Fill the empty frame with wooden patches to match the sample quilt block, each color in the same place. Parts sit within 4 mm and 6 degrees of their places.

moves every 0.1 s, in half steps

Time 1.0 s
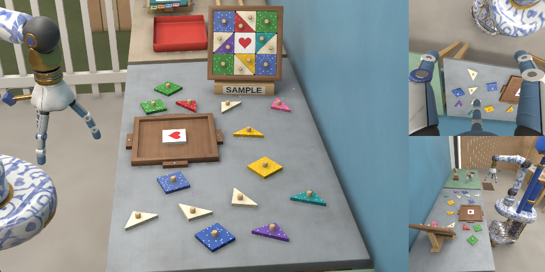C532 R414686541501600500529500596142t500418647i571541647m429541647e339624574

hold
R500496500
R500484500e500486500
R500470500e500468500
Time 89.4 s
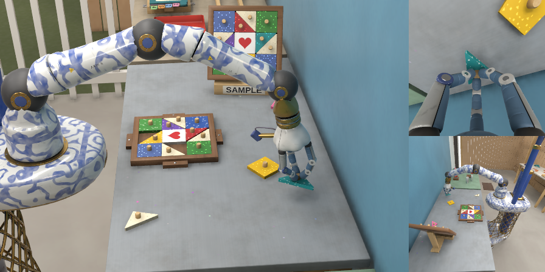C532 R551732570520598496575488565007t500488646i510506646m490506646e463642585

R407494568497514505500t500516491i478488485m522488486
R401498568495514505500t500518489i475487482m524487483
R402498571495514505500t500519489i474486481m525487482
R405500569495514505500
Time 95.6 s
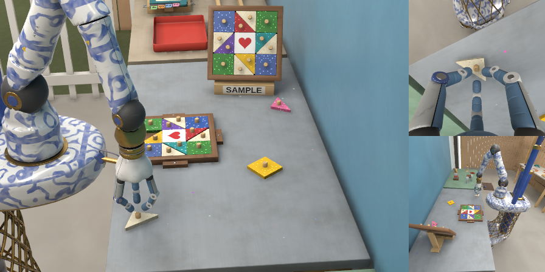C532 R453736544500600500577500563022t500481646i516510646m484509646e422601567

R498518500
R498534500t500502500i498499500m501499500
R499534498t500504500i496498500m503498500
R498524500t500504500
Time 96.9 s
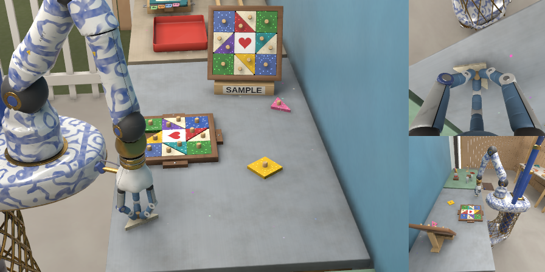C532 R453743544500600500577500563008t500488646i511506646m489506646e428605564

hold
hold
R500486500
R501472502
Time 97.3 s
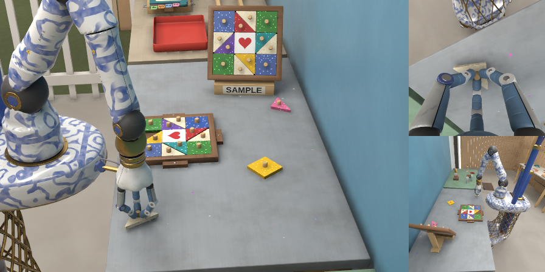C532 R453741544500600500577500564008t500489646i511506646m489506646e427605565

R503460513500498500500
R507454529
R513458555499496498500
R517470580497492497500t500516491i479488486m519489487
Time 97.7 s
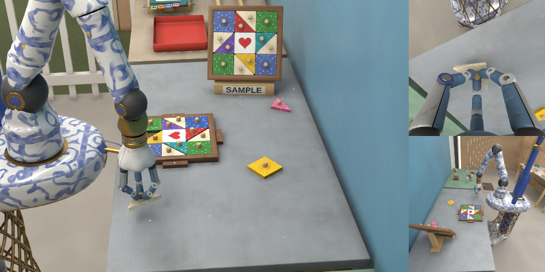C532 R455733553501600499576500566008t500489646i511506646m489506646e419599572

R516484603497490497500t500514493i482489488m516490489
R512496618497490497500
R507500623497490497500t500516491i479488486m519489487
R500500624497490495500t500518490i477486484m521488485
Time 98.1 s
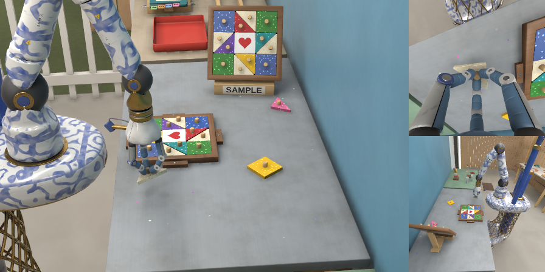C532 R457731579504600496570501571008t500488646i510506646m489506646e416597585

R494500624497490495500t500520488i475485481m524487482
R492500626497490497500
R488500625497490497500
R486500624497490495500e480506565
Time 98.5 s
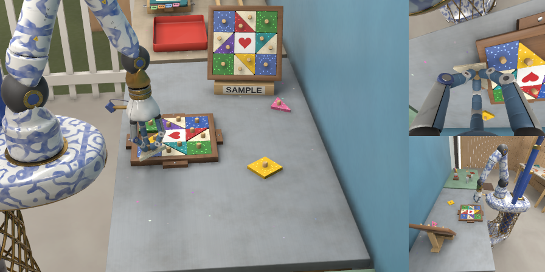C532 R455731606507599492565501576008t500489646i510506646m490506645e412598597

R482498623497490497500e479510567
R480500621497488497500
R481506611497490497500
R483512593499492498500
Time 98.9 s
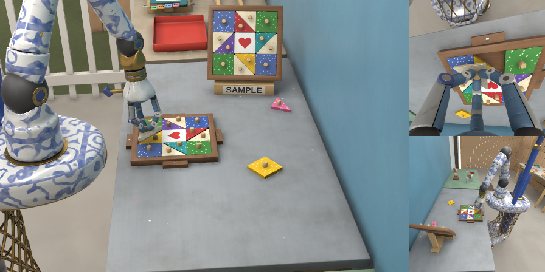C532 R451732631510599489559503581008t500489646i510506646m490506645e408601612

R488518567500494498500t500517490i478487484m521488485
R492522541500496498500t500518489i476486483m522487484
R497518520t500517490i478487485m521488485
Rt500513493i482489489m517490489
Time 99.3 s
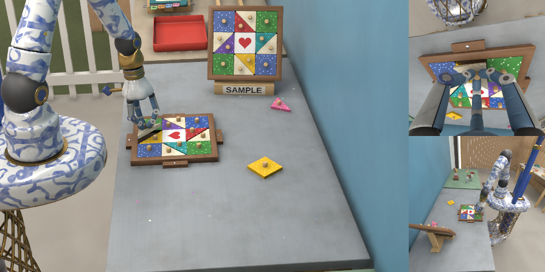C532 R449736639512599489557502582008t500489646i510506646m489506646e408604620

R500502498
hold
Ri482489488
hold
R500500500
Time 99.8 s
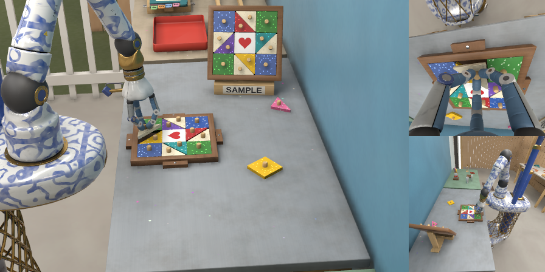C532 R449736639512599490557502582008t500488646i511506646m489506646e408604620

R500504500503500505500
R500506498504498507500
R501510496503498505500
R498512500
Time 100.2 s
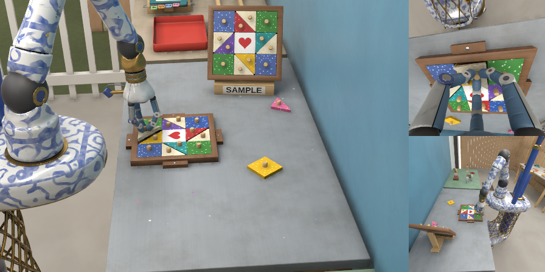C532 R449738639508599492556502583008t500488646i511506646m489506646e411605619

R498508501
R498504501501500502500
R500504498506500508500
R503508497510500511500t500510495i486491492m513493492
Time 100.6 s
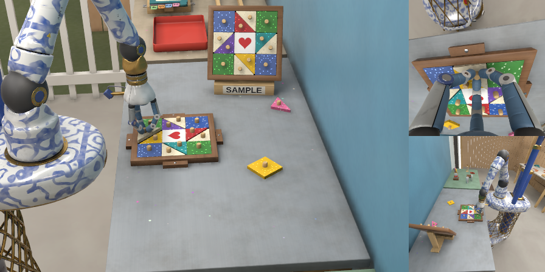C532 R449740639505600495556502583008t500488646i511506646m489506646e413606618

R503510497513500514500t500504499i495497498m505497498
R503510497513500515500t500499500i501500500m499500500
R503506497510500511500t500499500i501501500m499500500
Rt500498499i502501499m499501499
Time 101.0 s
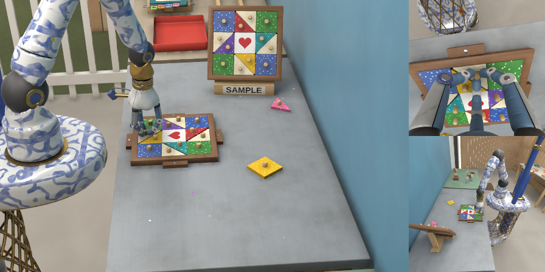C532 R450741639497600502556500583012t500487646i512507647m488507646e422606613

Rt500498500i502501500m498501500
Rt500496500i503502500m497502500
Rt500495500m496502500
R500496500i502501500m496502500
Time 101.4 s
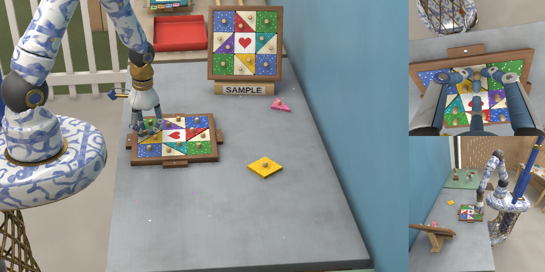C532 R450741639496600502556500583018t500483646i515509646m485508645e422607612

R500484500t500497500m497502500
R498468500i501500500m500501501
R497448497499500498500
R495432495
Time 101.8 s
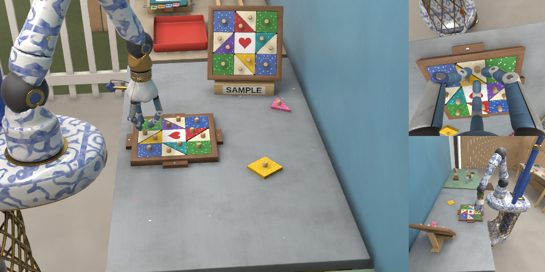C532 R449732638498600502556500583021t500481646i516509646m484510646e417603609

R490418491499500498500
R485414486499500498500t500500501i501501500m499500500
R482416483497500497500m499500500
R482428483
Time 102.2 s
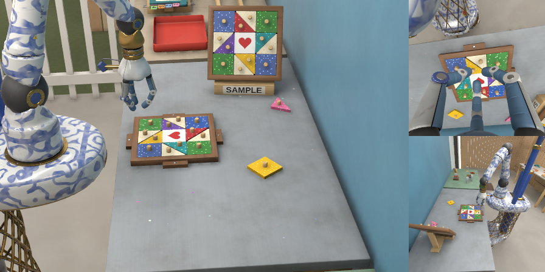C532 R446714635500600501556499583022t500481647i516510647m483509646e403595598

R485450486
R490472491
R495488497
hold
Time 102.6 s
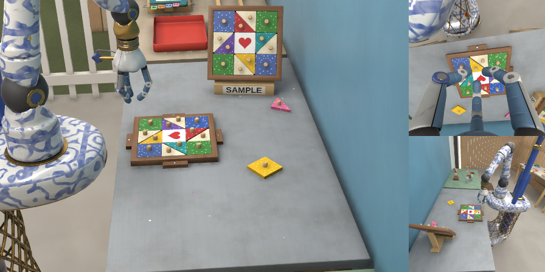C532 R444709634500600500556500583022t500481647i517510647m483510646e397593592

hold
hold
hold
hold
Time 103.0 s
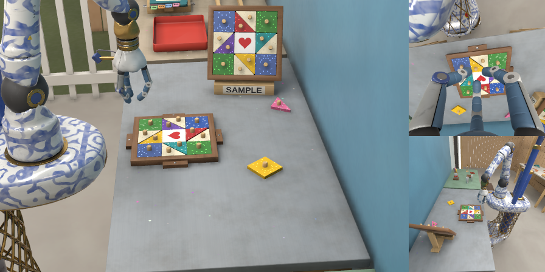C532 R444709634500600500556500583022t500481647i517510647m483510646e397593592

hold
hold
hold
hold
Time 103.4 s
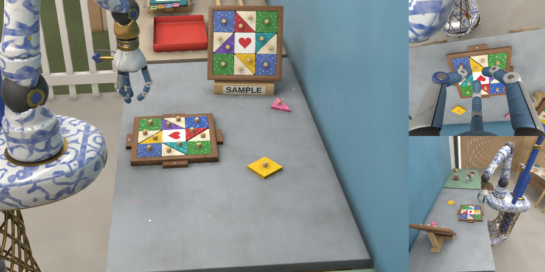C532 R444709634500600500556500583022t500481647i517510647m483510646e397593592

done
